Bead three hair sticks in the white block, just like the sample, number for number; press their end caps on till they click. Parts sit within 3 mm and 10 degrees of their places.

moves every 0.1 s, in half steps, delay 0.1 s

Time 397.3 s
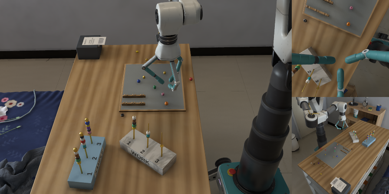C541 R517689478500600500599500484023t500482667i516509667m485509668e530620569

R554558610
R554558612
R552558610
R552558612
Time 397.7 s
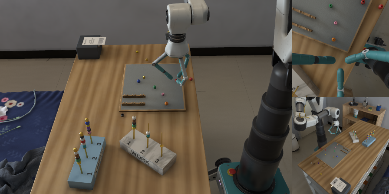C541 R526700498500600500599499484023t500482667i516509667m485509668e545622587

R552556608e610496590
R542544582e604520568
R528528550e592554538
R516516528e586580516
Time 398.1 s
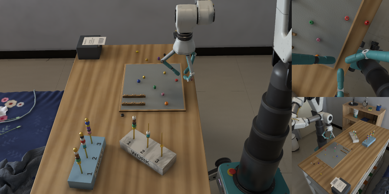C541 R533708513501600499599499484023t500482667i516509667m485509668e562625599

R510510518e584592502
R510510520e590596496
R514510524e586584492
R514512526e578562496
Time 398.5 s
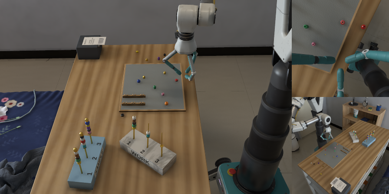C541 R535710517501600499599499484023t500482667i516509667m485509668e576642598

R512510524e566542498
R512510520e554528500
R512510520e548520502
R518514532e556506512
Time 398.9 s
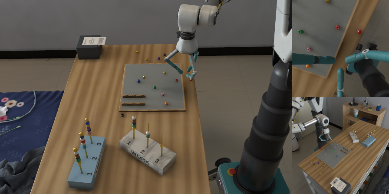C541 R537712521501600499599499484023t500482667i516509667m485509668e586649597

R530530560e574468538
R542548584
R544562594
R538566580
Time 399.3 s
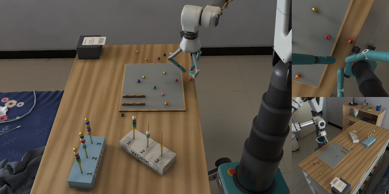C541 R543720534501600500599499484023t500482667i516509667m485509668e599640605

R522564550
R512552522
R504530504
R504512498
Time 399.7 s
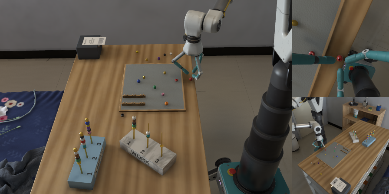C541 R546730541501600500599499484023t500482667i516509667m485509668e603636608

hold
hold
hold
R500510496
R498522494
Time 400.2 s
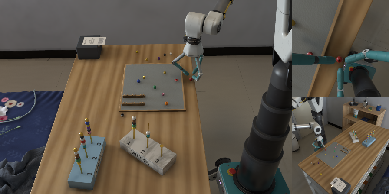C541 R546730540501600500599499484023t500482667i516509667m485509668e603636608

R498530494
R500526496
R502516498
hold
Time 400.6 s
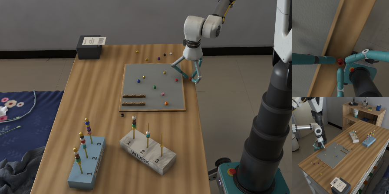C541 R545735540501600500599499484023t500482667i516509667m485509668e603640606

hold
R502500498
hold
hold
hold
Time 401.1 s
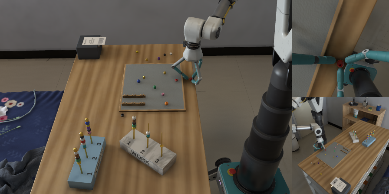C541 R545736540501600500599499484023t500482667i516509667m485509668e604640606

Rt500504500i496498500m505497499
hold
Rt500504500i496498500
Rt500504500i496497500m504497500
Rt500504500i496497500m504497500
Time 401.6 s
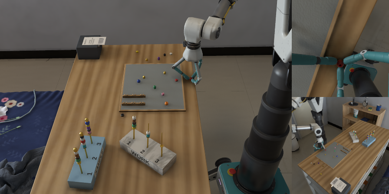C541 R545736540501600500599499484012t500487667i511507667m490506667e604640606

Rt500504500i496497500
Rt500501499i498499498m502499498
Ri498499498
R502496498t500501498
R502494498
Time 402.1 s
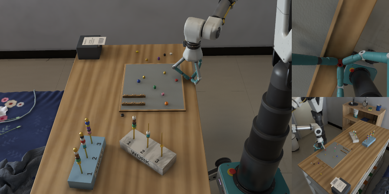C541 R545736540501600500599499484010t500487667i510506667m491506667e604640606

R498482490
R490466474
R478452448
R468448420e464570452
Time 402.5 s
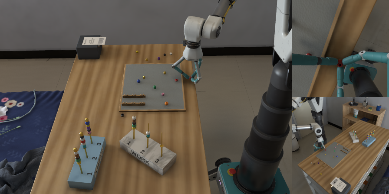C541 R544732538500600500599499484010t500488667i510506667m491506667e602642605

R458448400e450594428
R454452388
R450452384
R452454382
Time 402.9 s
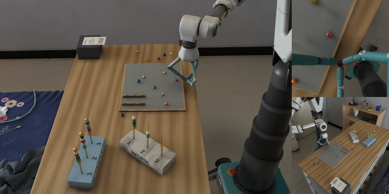C541 R537724521500600500599499484010t500488667i510506667m491506667e591659590

R452452382e394542414
R452454384e376508429
R452452386e364478441
R452454386e362462441
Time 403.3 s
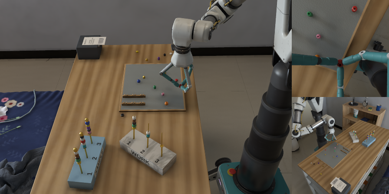C541 R528716501500600500599500484010t500488667i510506667m491506667e570663575

R452452386e366450439
R452454386e370438435
R452454386e376428431
R454454386e382418426
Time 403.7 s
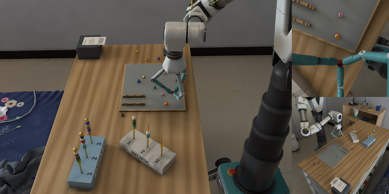C541 R519708482500600501599500484010t500488667i510506667m491506667e547654563

R454452384e392414422
R454452386e404414416
R452452386e420422408
R452454386e438442400
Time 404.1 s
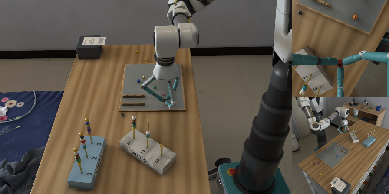C541 R511701462501600501599499484010t500488667i510506667m491506667e529640547

R454454388
R458458394
R464462408
R470470426
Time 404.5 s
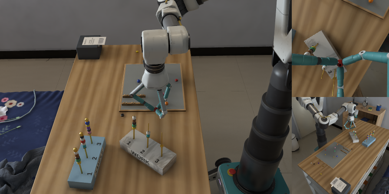C541 R502693443501600501599499484010t500488667i510506667m491506667e522633529

R478482444
R484496460
R492504474
R498504486
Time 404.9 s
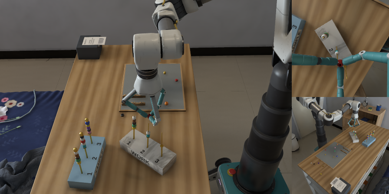C541 R498691434501600500599499484010t500488667i510506667m491506667e520631521

hold
hold
hold
R502502498t500501500i498498498
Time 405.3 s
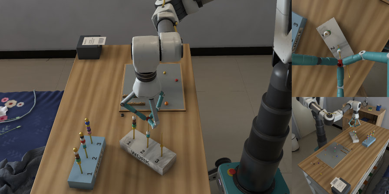C541 R498691433501600500599499484010t500488667i510506667m491506667e521631521

R502506500
R502510502
R502512502
R502510500
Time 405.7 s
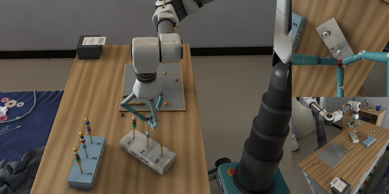C541 R498693433501600500599499484010t500487667i510505667m491506667e521632521

R502510498
R502508498
R502506498
R502506498
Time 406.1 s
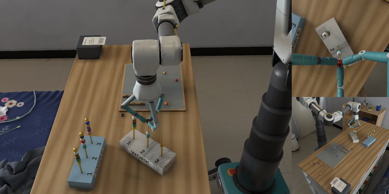C541 R498695433501600500599499484010t500487667i510505667m491506667e521633521

R502508498
R502510498t500502499m501498500
R502512498
R502512498
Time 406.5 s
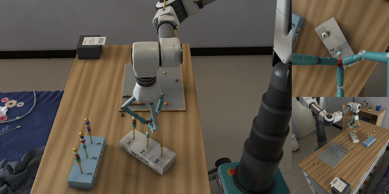C541 R498697433501600500599499484011t500487667i510505667m490505667e522634521

R502512498
R502512498
R502512498
R502512498
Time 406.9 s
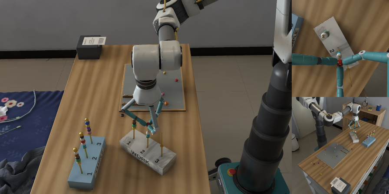C541 R498699433501600500599499484011t500487667i510505667m490505667e522635521

R502512498
R502512498
R502512498
R502512500
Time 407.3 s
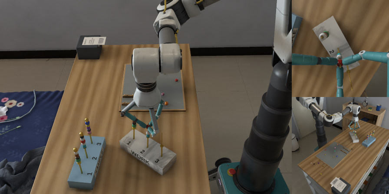C541 R498702433501600500599499484011t500487667i510505667m490505667e523636521

R502514500
R502514500i498499500m502499499
R502514498
R502510498
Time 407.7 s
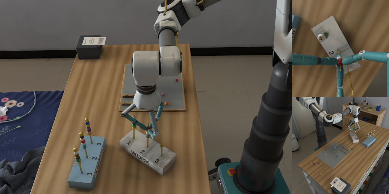C541 R497704433501600500599499484010t500487667i510506667m490505667e523637521

R502506498
hold
hold
hold
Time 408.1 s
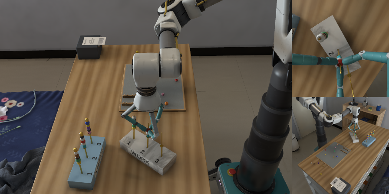C541 R497705433501600500599499484010t500487667i510506668m490505667e523637521

Rt500501499i499499499m501500499
Rt500501500i499500500m501500500
Rt500499500i501500500m499500500
Rt500498500i502501500m498501500
Rt500497500i502501500m498501500
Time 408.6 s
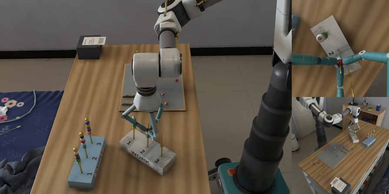C541 R497705433501600500599499484012t500487667i511506668m490506668e523637521

Rt500497500i503502500m497501500
Rt500497500i504503500m495503500
hold
hold
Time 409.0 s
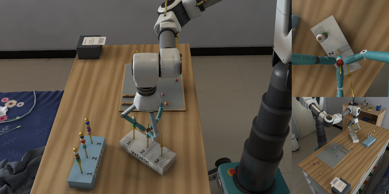C541 R497705433501600500599499484021t500483667i515509668m485508668e523637521

Ri501500500
R502488498
R502462498
R502428498t500499501
